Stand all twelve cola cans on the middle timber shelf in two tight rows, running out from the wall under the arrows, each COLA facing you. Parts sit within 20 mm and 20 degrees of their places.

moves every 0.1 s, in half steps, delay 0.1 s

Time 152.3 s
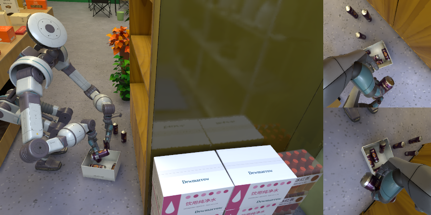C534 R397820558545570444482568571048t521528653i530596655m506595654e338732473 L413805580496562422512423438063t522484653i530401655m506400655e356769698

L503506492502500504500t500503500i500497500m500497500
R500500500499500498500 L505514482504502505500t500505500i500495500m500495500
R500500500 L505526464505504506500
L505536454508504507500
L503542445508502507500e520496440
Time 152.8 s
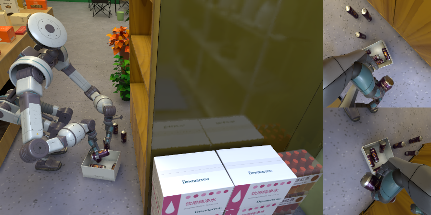C534 R398820558545569444482569570048t521528653i530596655m506596654e338733473 L414808577493564423514424436071t522487653i530396655m506396655e358768694

L501544446505502506500e516496444
L498540453
L494534463
L495522476
L498514486
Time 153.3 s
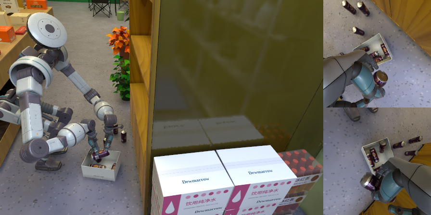C534 R398820558545569444482569570048t521528653i530596655m506596654e338733473 L414818564489566426516427433072t522488653i530396655m506396655e360768680

hold
L498502496
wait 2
Lt500497500i500501500m500502500
Lt500493500i500504500m500505500
Lt500490500i500508500m500509500
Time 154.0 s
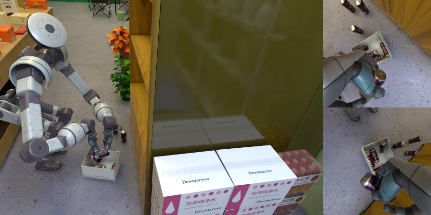C534 R398820558545569444482569570048t521528653i530596655m506596654e338733473 L413820562489566426516427433071t522488653i530396655m506396655e360769679

Lt500489500i500510500m500511500
Lt500490500i500511500m500511500
Lt500503500i500506500m500501500
Lt500497499i500503499m500502499
Lt501483497i499509498m500506498
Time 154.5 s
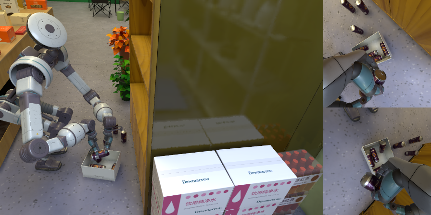C534 R398820558545569444482569570048t521528653i530596655m506595654e338732473 L413820562489566426516427433053t521480654i530407655m506406655e360769679

Lt502471494i499516496m500509497
Lt503469493i499518496m500510497
Lt503469493i500520496m500512497
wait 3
Rt502520495i499486497m500493498 L500496500
R500496500t501507499i500495500m500497500
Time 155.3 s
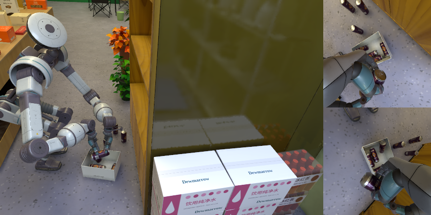C534 R398820558545569444482569570048t521528653i530596655m506595654e338732473 L413820562489566426516427433050t521478653i530408655m506407654e360769679

Rt500499500i500501500m500501500 L500494500
R500496500
R500494500t500499500i500501500m500501500 L500494500
R498494501m500501500
R495496504t500497500i500503500m500503500
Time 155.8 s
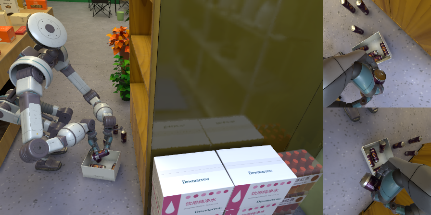C534 R398819558545569444482569570051t521526653i530598655m506597654e338732473 L413819562489566426516427433050t521478653i530408654m506407655e360769679

R490494511t500492500i500506500m500506500
R483482521t500487500i500509500m500509500
R478470528501500502500i500506500 L503496501
R477468535504502503500t500493500i500502500m500503500 L507492501
R477472540504504505500i500499500m500499500e510512513 L513486500497502499500
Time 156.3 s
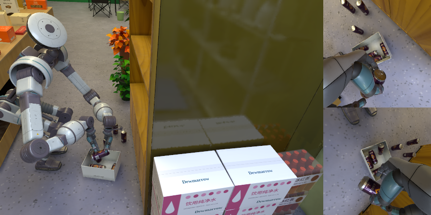C534 R394814562545570444482568571072t521514653i530606655m506606654e338733474 L414819562489566426516427433050t521478653i530408655m506406655e360769679

R479482539507506506500i500498500e513514514 L522468501496504497500
R483490535508508507500 L532448503496504497500
R490506527510510511500 L544428504496506497500e541472503
R497516521511508510500 L552414502497508493500e547462502
R501522515511508510500 L556404502498508490500e549458501
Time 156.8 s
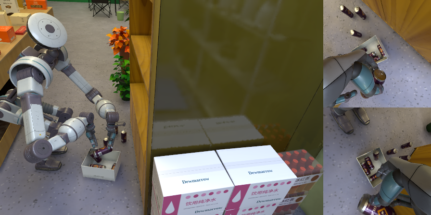C534 R389813572536577447482561577073t521512653i530605655m506605655e340737478 L423805563489565425509425434050t521478653i530408655m506406655e368763679

R501518511509508509500 L554406501497508488500e544462499
R503510505 L536436501e530474499
L513474500
R500502500502500499500
hold
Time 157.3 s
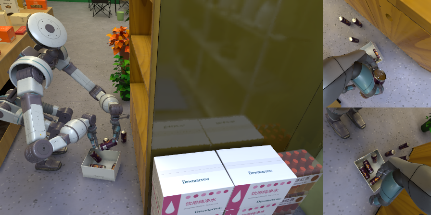C534 R389816573531581449483557580073t521512653i530605655m506605655e340738478 L430792563490565424503424435050t521478653i530408655m506406655e374758679

hold
R500506504504502503500t500503501i500499500m500498500 L521458501499504494500
R502514508505504506500t500506501i500495500m500495500 L540416501499506485500
R502518510508506507500t500509500i500492500m500492500 L548386499501508478500e551450500
R502520508508506507500t500510500i500490500m500490500 L541388498504508476500e552448502
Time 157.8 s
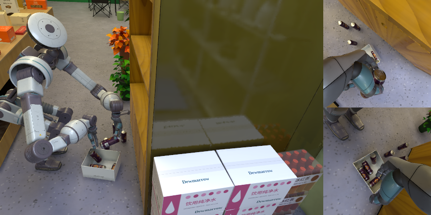C534 R390818574527583452483554583063t521517654i530600655m506600655e340739479 L436779563493566425494425435050t521478653i530408655m506406655e380752679

R500518509508506507500t500510500i500489500m500489500 L539384497504508471500e551444500
R501518511508506507500t500501500i500498500m500499500 L534386497506508471500t505469493e546444498
R502518510510508506500t501511498i500492499m500496499 L529386495507506468500e546442498
R502520510510508506500t500500499i500497500m500497500 L524386495508506465500e546440498
R502520508508506507500t500502500 L520386495507506463500e544438499
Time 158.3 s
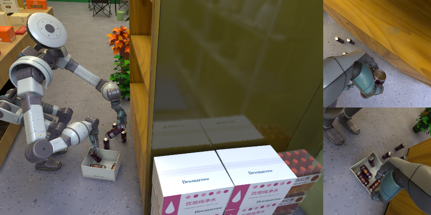C534 R390823577519588456485547587042t522528653i530589654m506592654e339740480 L444753562506570429472433432050t521478653i530408655m506406655e390741679

R502518510508506507500t500507499i500494499m500497499 L516386497509508463500e541436498
R502518508508506507500t500499501i500499500m500499500 L513388498512508464500e541432498
R502518508510506506500t500501500i500499500m500499500 L510386498512508464500e539430497
R502518508510506506500t499496501i500503501 L510384498510508464500e537426498
R502520510508506507500i500502500 L509386500510508464500e536424501
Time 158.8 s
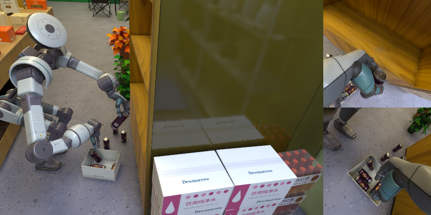C534 R390828579511592462487539591038t522529653i530586655m506588654e339742481 L449724562525571434448453429050t522478653i530408655m506406655e401724679

R502520510508506507500 L508384503511508466500e534420502
R502520510508506507500 L506384504511508466500e530418503
R502518508508508507500 L507382506511508468500e527416505
R500520509508508507500 L506382508511510471500e528396518
R500518509510506506500 L507382510510510475500e528380527
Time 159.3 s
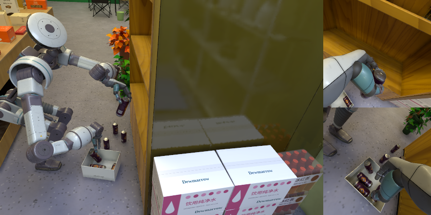C534 R390833582503595468490532594040t521528653i530588655m506588654e338744482 L451695563541568439432478430050t522478653i530408655m506406655e409703679

R502518508510506506500 L507382514509508478500e522382527
R503518507508506507500 L508382516508508481500e513374532
R504520509508506507500 L509380518508510483500e505376535
R502518510508506507500 L508380523507508486500e498370543
R500520509508506507500 L507386525506508488500e491378537
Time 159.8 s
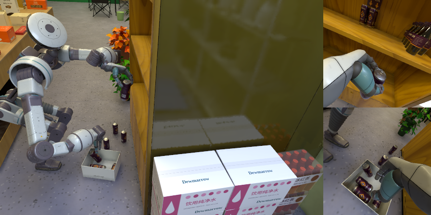C534 R390838584495597475493525597040t521528653i530588655m506588654e338746484 L454665566548564441424497435050t522478653i530408655m506407655e414672687

R502518508508506507500 L510382526505506491500e483372543
R502520508508508507500 L509384529504506494500e479392536
R502520510510508506500 L509382533503504496500e481418529
R500520509510506506500 L508386536e483440521
R500520509508506507500 L510388540e484446517
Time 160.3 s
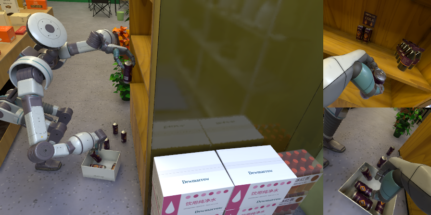C534 R390844587486598484498516599040t521528653i530588655m506588654e337749487 L456633574549564441421504438050t522478653i530408655m506407655e409641697

R502520508508506507500 L512390545500498500500e482448522
R504520509508506507500 L513394551498496501500e480446518
R502520508508506507500 L517402559496492502500e481454520
R502520508508508507500 L526418565496486500500e482462522
R502520508509508505500 L535432574495482498500e483472526
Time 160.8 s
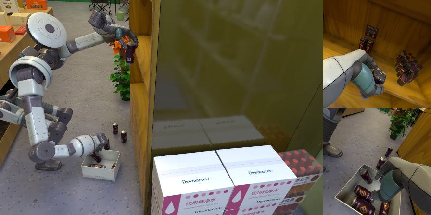C534 R390848590480597491502510599040t521528653i530588655m506588654e337752489 L460609586551564442424502435050t522478653i530408655m506407655e405631701

R502520508507506506500 L542456580492478497500e487488533
R500520509508506507500 L549476585491474495500e489498534
R502520508508506507500 L555500584492468493500e493508532
R500524509507506506500 L561518582492466493500e497518530
R503522507506504504500 L564534578493466490500e498522529
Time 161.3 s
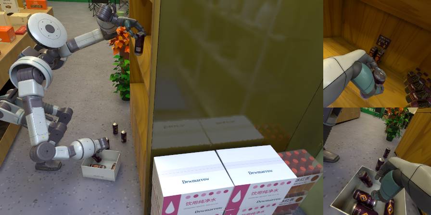C534 R390854592473596499507503600040t521528653i530588655m506588654e336755492 L473602607565558451440500420050t522478653i530408655m506407655e402629709

R500524504504504505500 L564542576495466489500t502469493e500524524
R499526503 L566542569497468488500e504526514
R496528502 L569536558496472491500e504524509
R497530499500500500500 L573530547497480493500e507522501
R500526500 L571518537499486494500e505512497
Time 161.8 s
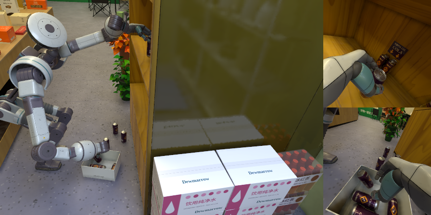C534 R390861593471596502509501600040t521528653i530588655m506588654e335759496 L493612627581549469464499407050t521478653i530408655m506407655e403636714

R498522501 L563510526500492496500e505510491
R498516501 L552502517e505506491
R498512501 L539500508499498498500e503502492
R500510500 L527498505e503500492
hold
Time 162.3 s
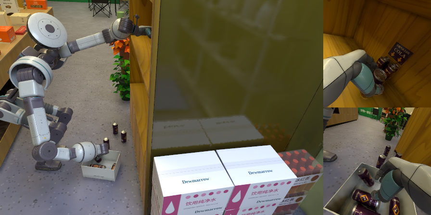C534 R390865593471596502509501600040t521528653i530588655m506588654e335760498 L505614631583548472468500405050t521478653i530408655m506407655e404637713

L502498499
hold
hold
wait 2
R501506502496500500500t500497500i500503500m499504500 L508500503498502501500
R504516503488500499500t500493500i500507500m499507500 L521504508
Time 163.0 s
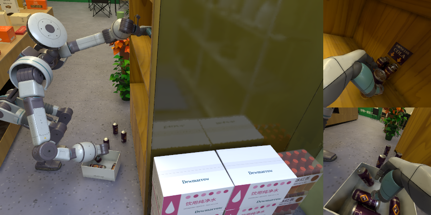C534 R390866593471596502509501600040t521528653i530588655m506588654e335761499 L506613631583547472468500405050t521478653i530408655m506407655e404637712

R505530506479498499500t500490500i500510500m500510500 L539508513496502502500
R508542507473498499500t500489500i500511500m500510500 L552510513496504502500
R507552510466498498500t500491500i500509500m500509500 L557508513e505506491
R511558508461498496500i500505500 L555508514e505498487
R511560508462498498500 L545506512
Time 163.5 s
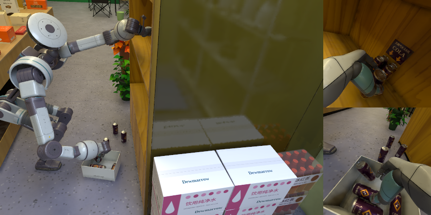C534 R391874594471595484508519598066t521515653i530601655m506601654e340764506 L516616633582548469466497406050t521478653i530408655m506407655e405640710

R510560506466498498500 L536506510
R503560501475498499500 L525510506
R499558498485498496500 L514508502
R497552493492498497500 L504506500
R493548494e504510522 L498502501
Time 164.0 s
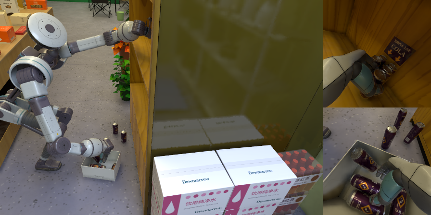C534 R393891593473587460508544590070t521513653i530603655m506604654e347770522 L525618635582548469466497406050t521478653i530408655m506407655e406641708

R495538498
R495530498
R498520501 L500500500
R497514499
R499508498
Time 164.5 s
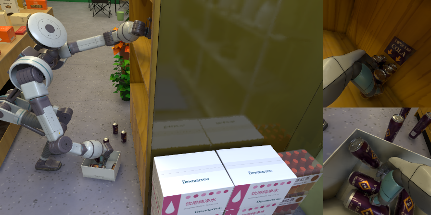C534 R392899593474587459507544589071t521512653i530603655m506604654e347772526 L525619635582548469466497406050t521478653i530408655m506407655e406642708

hold
hold
Rt500502500
Rt500504500i500498500m500498500 Lt502476495i499515497m501509497
R497510495t500507500i500495500m500495500 Lt501492499i500505499m500503499
R497514493t500511500i500491500m500492500 Lt500501500i500499500m500499500
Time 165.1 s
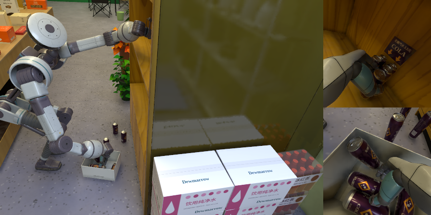C534 R393899593474587458507545589071t522511653i530602655m506603654e348772527 L525619635582548469466497406050t522478653i530408655m506407654e406642708

R496514491t499513500i500490500m500490500
Ri500489500m500489500 L502502499i500499500m500499500
R495514489t499511500i500495500m500495500 Lt501500500i500499500m500499500
Rt499496500i500495500m500499500 Lt500502500i500497500m500497500
Rt500510499i500494499m500498499 Lt500505500i500494500m500495500
